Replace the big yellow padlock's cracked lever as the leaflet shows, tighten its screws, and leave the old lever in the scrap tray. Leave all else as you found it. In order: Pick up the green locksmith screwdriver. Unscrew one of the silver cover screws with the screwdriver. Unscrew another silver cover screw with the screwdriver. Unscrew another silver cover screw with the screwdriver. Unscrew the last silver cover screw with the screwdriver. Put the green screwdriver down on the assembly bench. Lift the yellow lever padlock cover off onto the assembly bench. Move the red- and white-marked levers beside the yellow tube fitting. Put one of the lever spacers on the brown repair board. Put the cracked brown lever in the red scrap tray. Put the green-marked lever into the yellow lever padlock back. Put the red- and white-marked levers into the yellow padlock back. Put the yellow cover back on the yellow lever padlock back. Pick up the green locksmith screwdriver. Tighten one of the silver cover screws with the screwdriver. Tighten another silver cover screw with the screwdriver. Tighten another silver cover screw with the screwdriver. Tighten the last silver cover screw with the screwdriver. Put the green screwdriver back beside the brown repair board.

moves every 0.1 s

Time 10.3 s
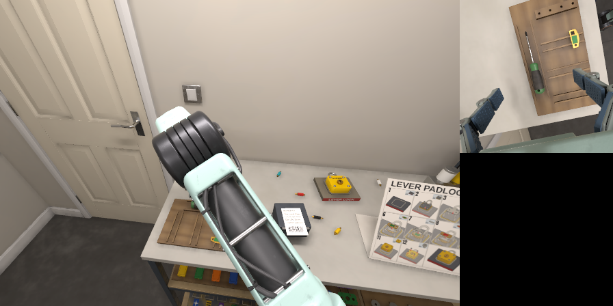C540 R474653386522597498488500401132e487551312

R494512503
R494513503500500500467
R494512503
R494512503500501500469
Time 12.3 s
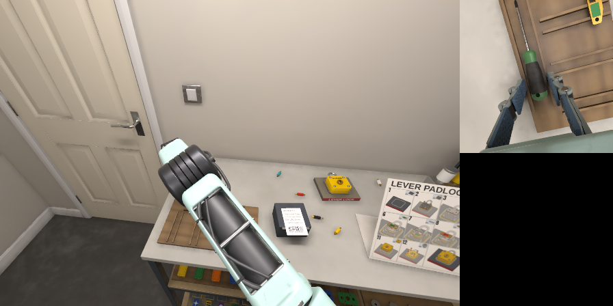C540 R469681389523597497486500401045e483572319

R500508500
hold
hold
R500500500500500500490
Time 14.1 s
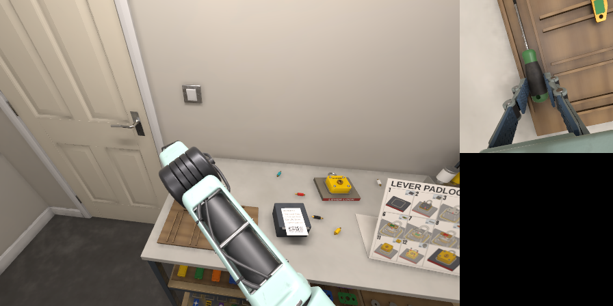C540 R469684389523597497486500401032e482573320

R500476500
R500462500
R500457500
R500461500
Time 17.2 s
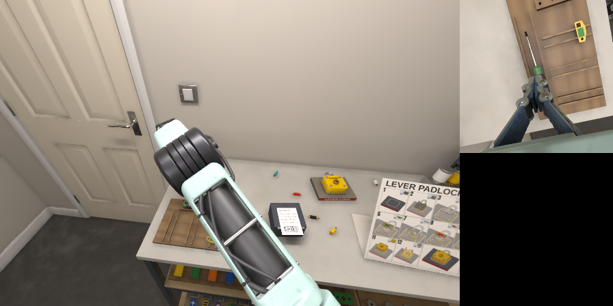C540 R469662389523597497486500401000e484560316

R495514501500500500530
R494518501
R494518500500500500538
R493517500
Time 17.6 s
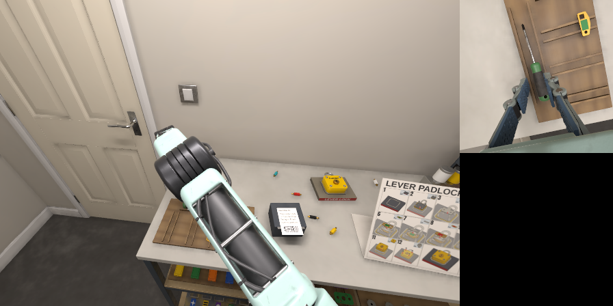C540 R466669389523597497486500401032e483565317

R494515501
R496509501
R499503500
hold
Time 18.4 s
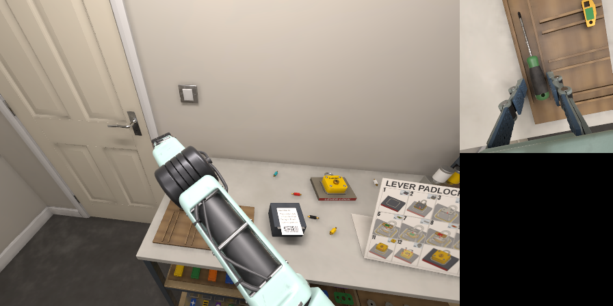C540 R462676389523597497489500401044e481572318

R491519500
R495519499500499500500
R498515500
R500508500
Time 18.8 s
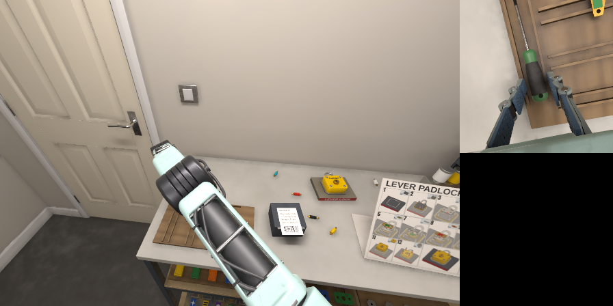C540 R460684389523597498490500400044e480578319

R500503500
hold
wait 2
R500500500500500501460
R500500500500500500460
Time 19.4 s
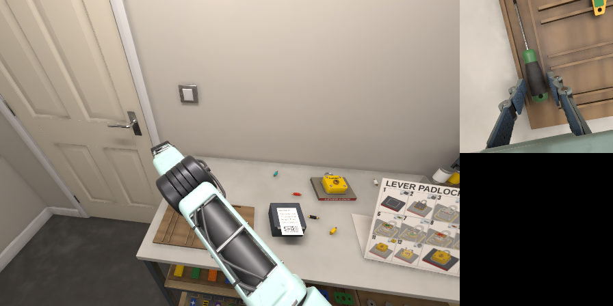C540 R460684389522597498490500400042e480578319

R501500500500500500460
R500500500500500500467
hold
hold
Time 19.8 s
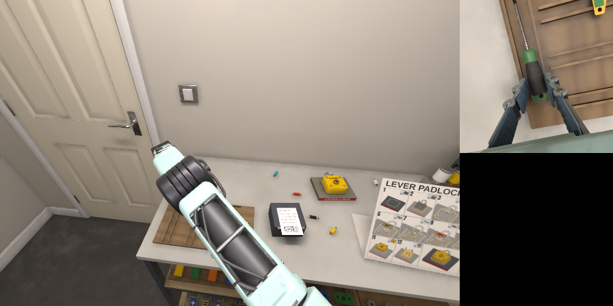C540 R460684389522597498490500400033e480578319

hold
hold
R500489500
R500476500
R500462500
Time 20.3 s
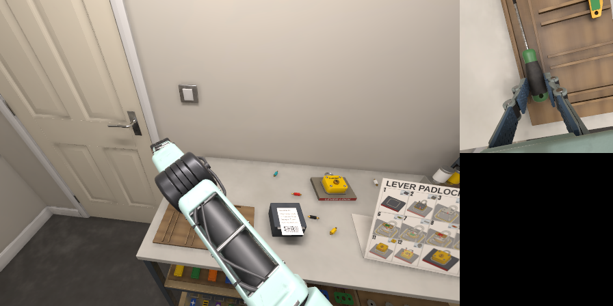C540 R460679389522597498490500400032e481574318

R500457500
R500462499
R500470500
R501484500
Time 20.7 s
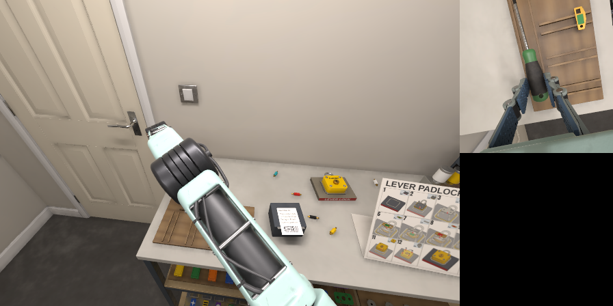C540 R460663389522598498490500400032e482565316

hold
hold
hold
hold
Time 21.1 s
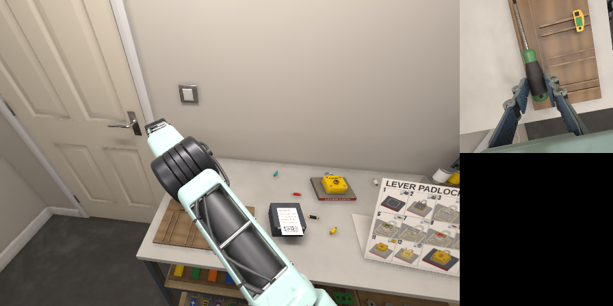C540 R460662389522597498490500400032e482565316

B500498500
B500493500
B501488500
B501484500
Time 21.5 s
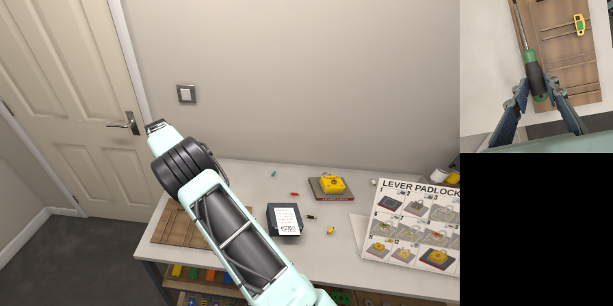C540 R460662389522597498490500400032e481565316

B501479499
B502475499
B502472499
B502470500
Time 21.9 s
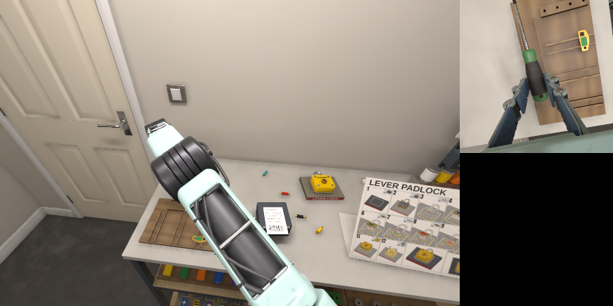C540 R460662389522597498490500400032e480565316

B502467500
B502465499
B502463499
B503462499
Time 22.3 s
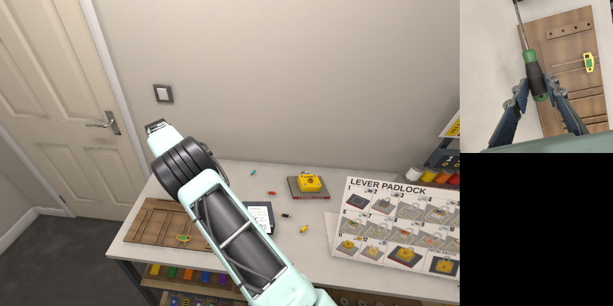C540 R460662389522597498490500400032e480565316

B503463500
B502463500
B502465499
B502467499
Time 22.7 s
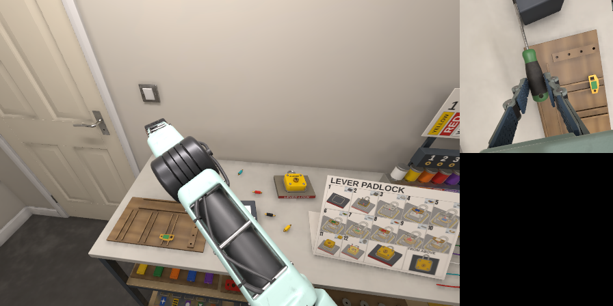C540 R460662389522597498490500400032e480565316

B502469499
B502472500
B501476500
R499500500 B501480500
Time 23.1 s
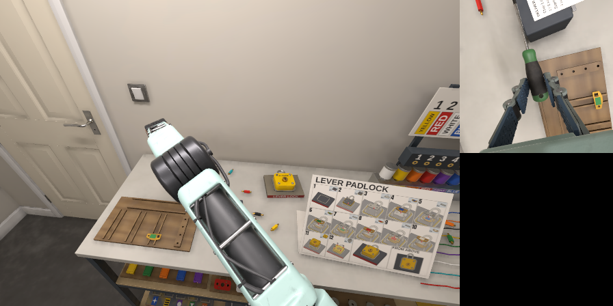C540 R460662389522597498490500400032e481564316

B501484499
B501489499
B501494500
hold
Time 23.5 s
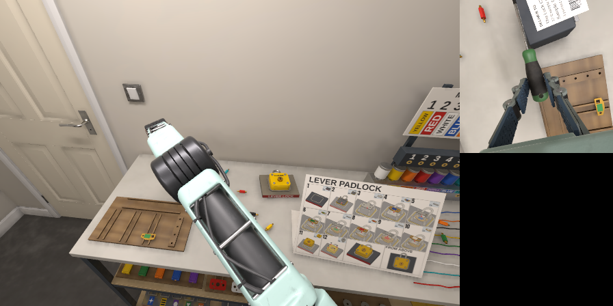C540 R460662389522597498490500400032e482565316

hold
hold
hold
hold
R508494505500500504500
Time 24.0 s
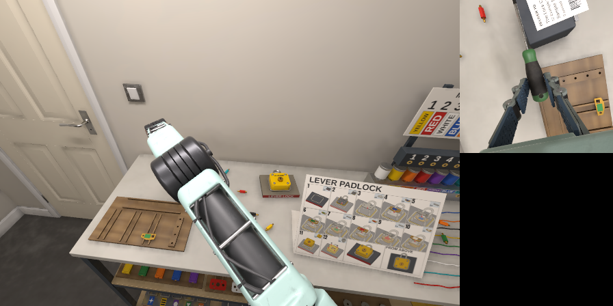C540 R460662389522597498490500400032e482565316

R518488512501499508500
R529482518501498513500
R535478522501498516500
R539476524501498517500
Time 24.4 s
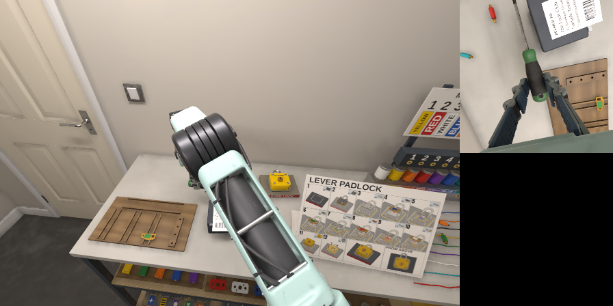C540 R469656395508600500493500400032e494552319

R542477524501498517500
R542479523501498516500
R541480523500498516500
R542481523500498516500
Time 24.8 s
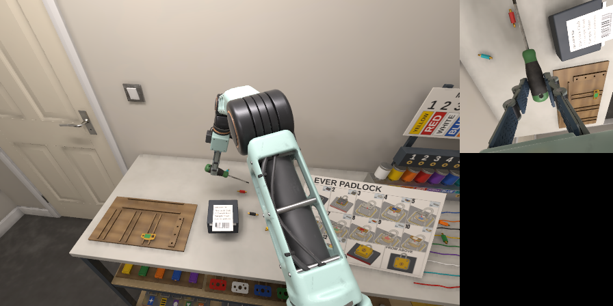C540 R489646406480598501496500400032e515545324

R544482524501498516500
R544484523501498516500
R542486521500498515500
R535489518500499512500
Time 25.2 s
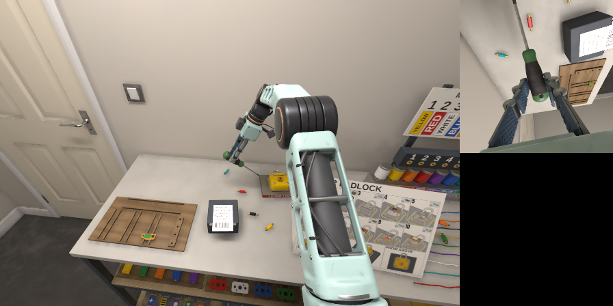C540 R506639415460591501499500400032e536551331

R525493513500499509500
R513496507
hold
hold
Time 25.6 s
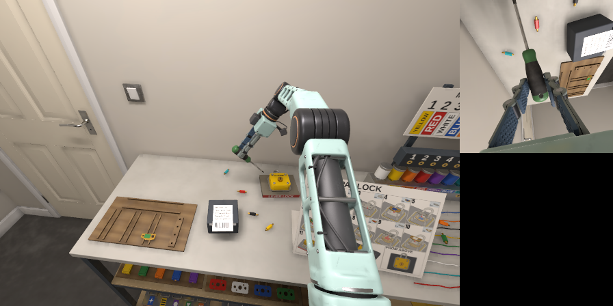C540 R515637419450586500500500400032e543557334

hold
R499511499500500503500
R498523498500500505500
R498535498500500507500
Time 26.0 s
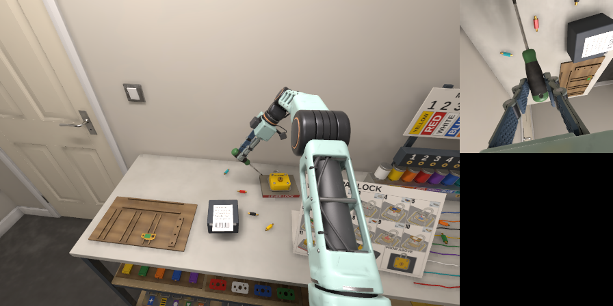C540 R515642419447585500500500400032e544559334

R499537498500500508500
R507530499500500507500
R514517500
R518502500500500494500
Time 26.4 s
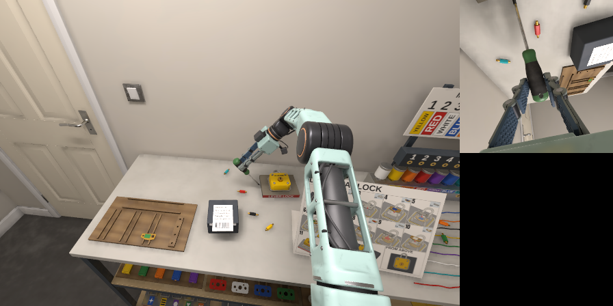C540 R517654418439579500500500400032e550567337

R518492499500500486500
R520489499500500481500
R519488500500500481500
R519491501500500482500
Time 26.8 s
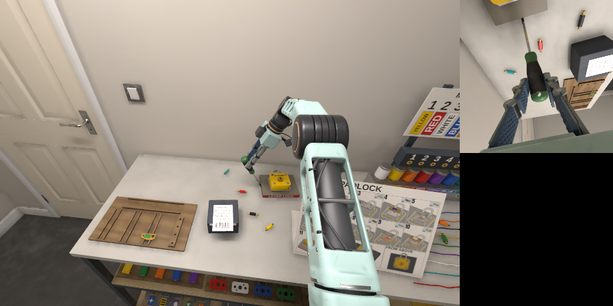C540 R525650418457590499501500400032e544561335

R523492501501500480500
R522494500501500479500
R521495500500500479500
R520497500500500480500
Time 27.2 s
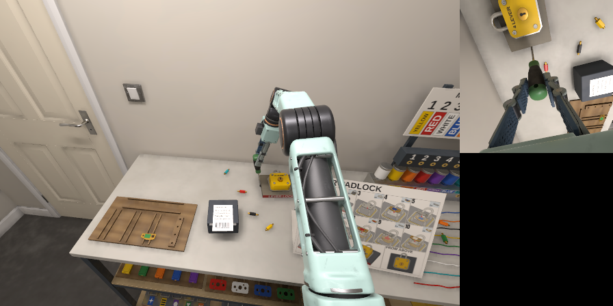C540 R534647418485599500501500400032e536556333

R519496501500500483500
R512487500500500489500
R503476500500500495500
R499463500
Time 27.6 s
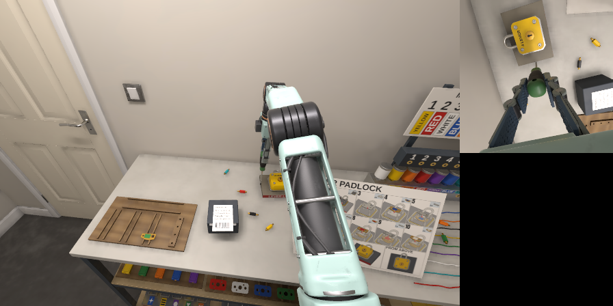C540 R539642418500600500500500400031e531554332

R501458500
R517468499
R537484499500501500500
R548496499
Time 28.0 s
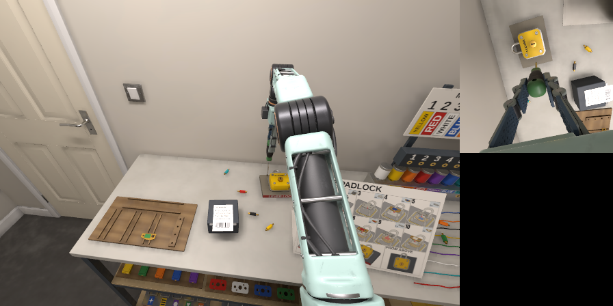C540 R547628418502600500500500400031e535551331

R548499499500501501500
R541500499
R531500499500501500500
R516500500
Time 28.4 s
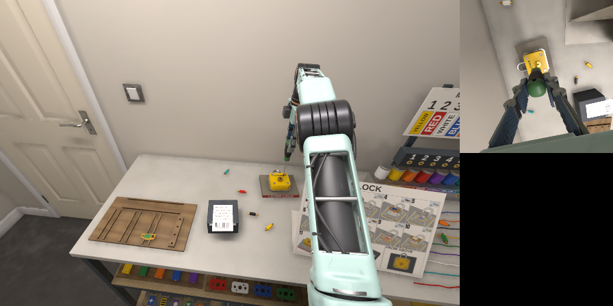C540 R564628418500600500499500400031e544553332

hold
R500500500
hold
R501500498
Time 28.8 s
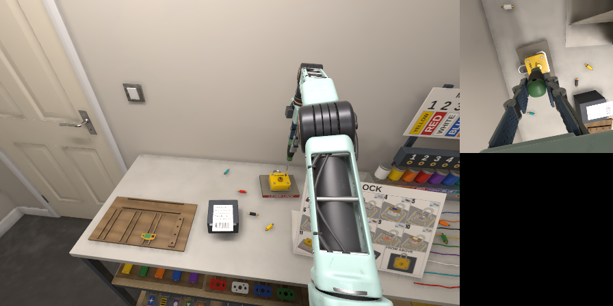C540 R566628418501600500498500400031e545554332

R505499489500500501500
R509498480
R507498484
R502499494
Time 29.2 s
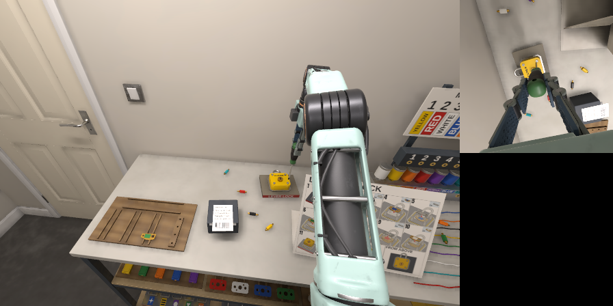C540 R568628412500600501498501400031e545546328

hold
hold
R501507499
R501514500
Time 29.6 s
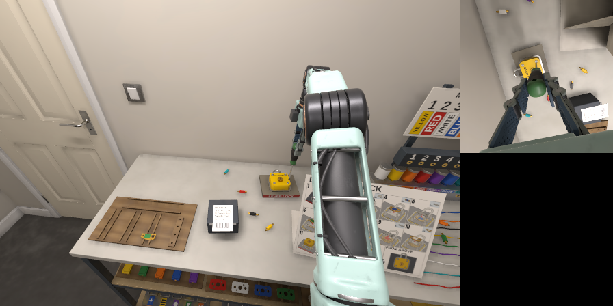C540 R569629412500600500499500400031e545546328

R500516500
R500513500500498500500
R501507499500492500500
R502506500499483500500
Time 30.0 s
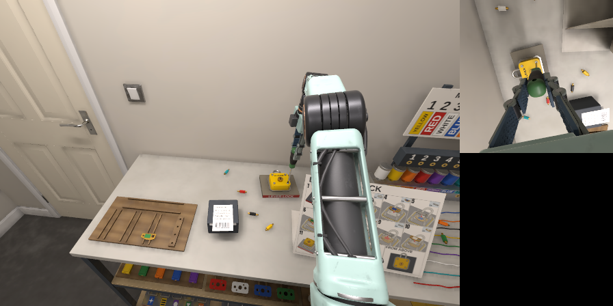C539 R569633412500600501504501400031e545547329

R502506500499467499500
R502506500500453499500
R502506500500447499500
R502506500500446499500
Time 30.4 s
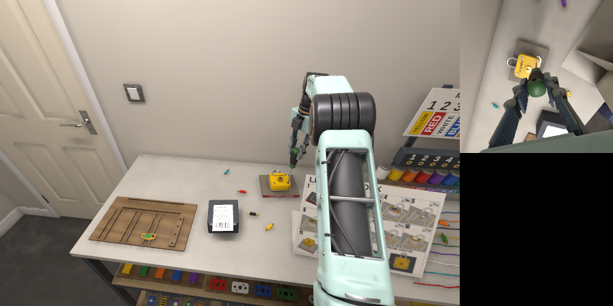C539 R569633412499600500561500421031e548547328

R501506500500445499500
R501506500500445499500
R501506501500445500500
R501506501500449500500
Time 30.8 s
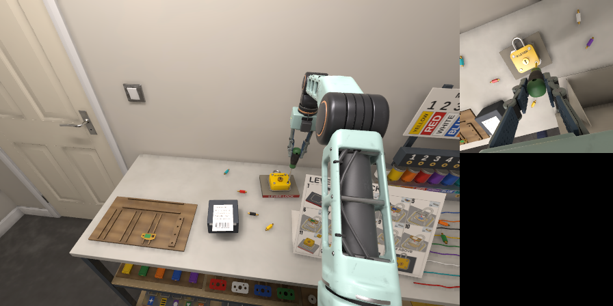C540 R569633412500600500600500491031e552547328

R501506501500468500500
R500506500
hold
hold
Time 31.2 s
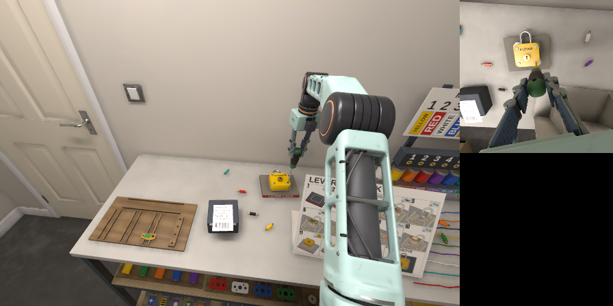C540 R569633412500600500598500519031e554547327

R500504501500492500500
R500501501500482500500
R500501500500469500500
R500501500501458500500
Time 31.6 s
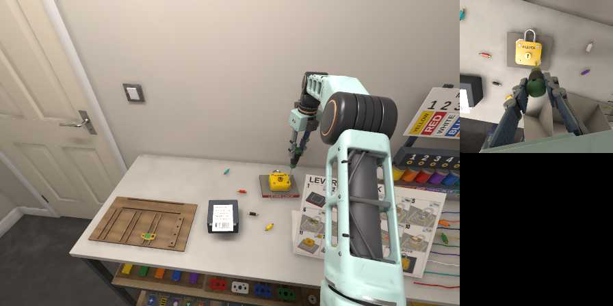C540 R569633412500600499590500544031e555547327

R500501500501453500500
R500501500500453500500
R500501500500454500500
R500501500500453501500
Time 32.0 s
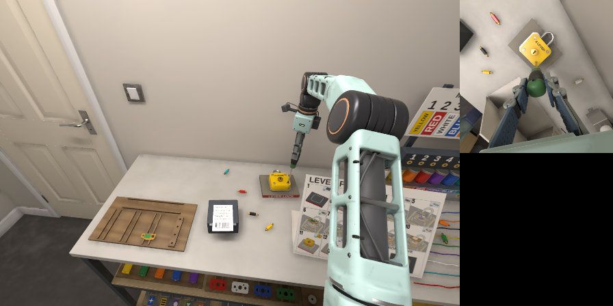C540 R569633412501600500540499592031e558547326

R500501500500453501500
R500501500500454500500
R499501499500454500500
R500501500499453500500
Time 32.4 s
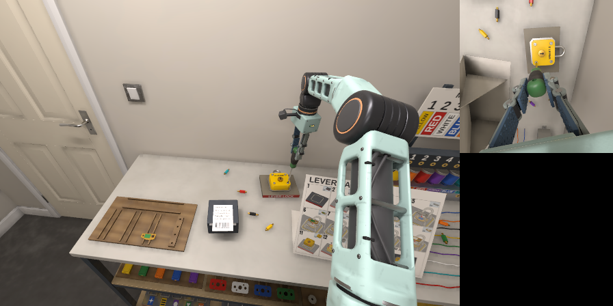C540 R569633412501600501471500596031e561547325

R500501500499453501500
R500501499499457501500
R500500498
R500497499499499500500
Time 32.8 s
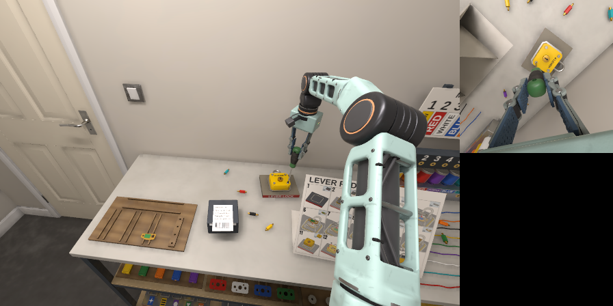C540 R569633412501600501425500566031e564548324

R500488499499505500500
R500480499499508500500
R499484500500525500500
R500494501500545500500
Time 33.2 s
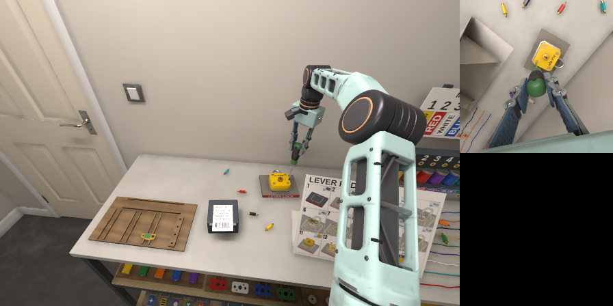C540 R569627412500600500439500579031e562547325

R500500501500554500500
R500500500500555500500
R500499500500555500500
R500499500500556500500
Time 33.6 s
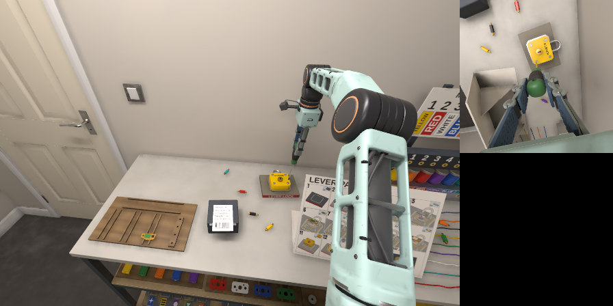C540 R569627412500600500517500599031e559546325

R500500500500554500500
R500500500500555501500
R500500500500555501500
R500499500499555500500
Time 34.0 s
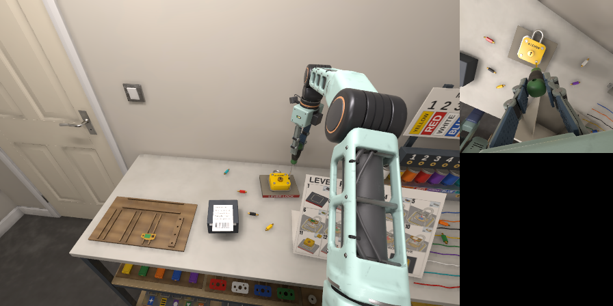C540 R569627412500600500584500554031e555545325

R500500500499555500500
R500500500500555500500
R501500500500555500500
R500499500500555500500
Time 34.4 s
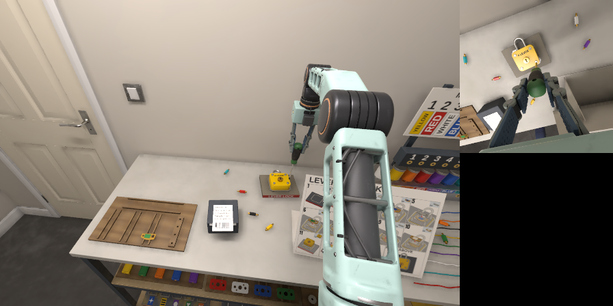C540 R569627412500600500596500473031e551545326

R500500500500555500500
R499500500500554500500
R500500500500555500500
R500500500500555500500
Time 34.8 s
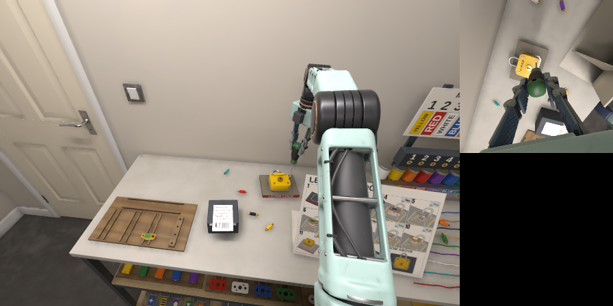C540 R569627412500600500545500411031e548546327

R500500500500555501500
R500499500500555501500
R501500500500556500500
R500500500500552500500
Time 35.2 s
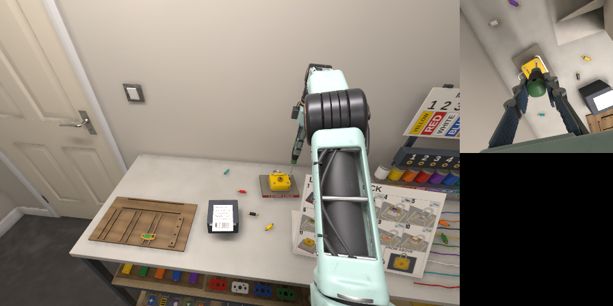C540 R569627412500600500464500407031e544546328

R500500500500533500500
hold
hold
hold
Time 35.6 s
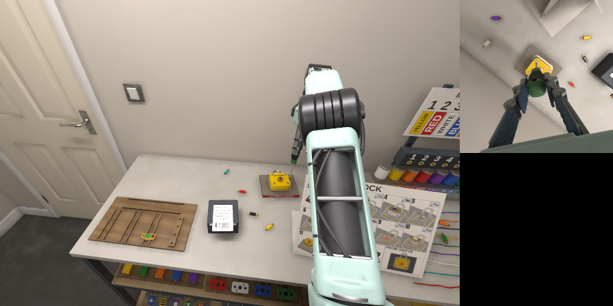C540 R569627412500600501439500421031e543546328

R499508499499508500500
R499515499499514500500
R500515499500510500500
R500509499501500500500
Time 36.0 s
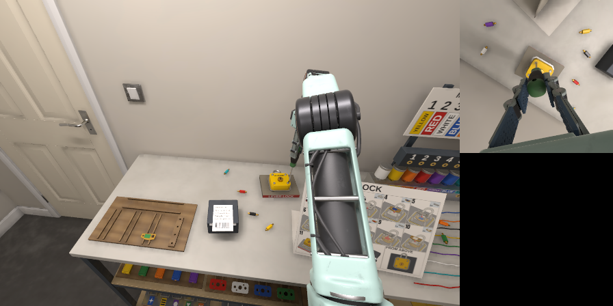C540 R569632411500600500429500430031e542548329

R500504500501478500500
R500504501500457500500
R500504501500448500500
R500504500500446500500
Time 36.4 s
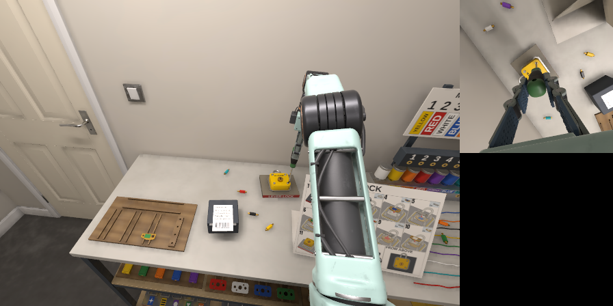C540 R569632412500600500474500404031e544547328

R500504500500446500500
R500504500500445500500
R500504499500445501500
R500504499499446501500
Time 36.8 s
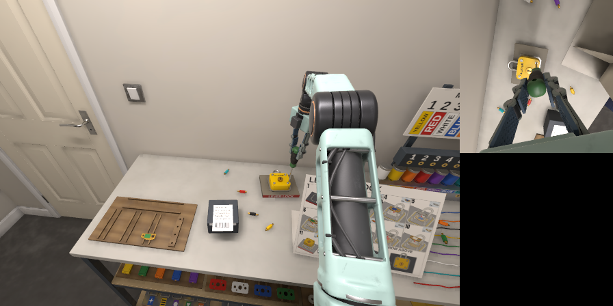C540 R569632412500600501552500415031e548546327

R499504500499446500500
R499504499499444500500
R500504499499445501500
R501504499499446501500
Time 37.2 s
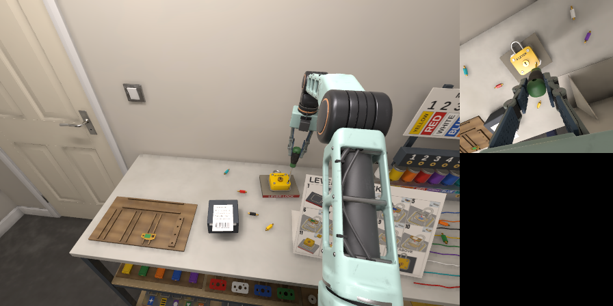C540 R569632412501600501598500479031e552545327

R500504499499445500500
R500504499499445500500
R500504499499445500500
R500504499499445500500
